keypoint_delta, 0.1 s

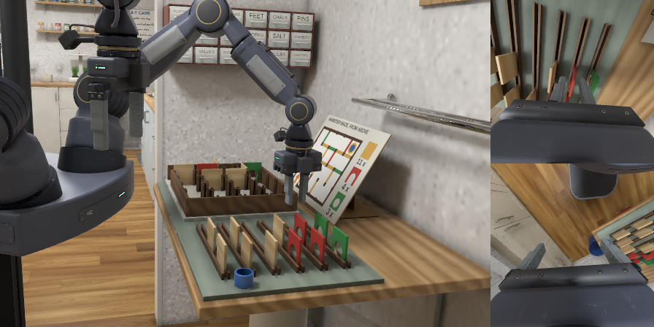R -193 140 773, 0 100 0, 22 0 98, 110. L 139 359 1185, 0 100 0, 92 0 40, 27. Base. Camera 1265, 1 22 97, 100 -4 0

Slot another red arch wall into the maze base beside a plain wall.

R500500500 L513524479504500492499500504 B500500500
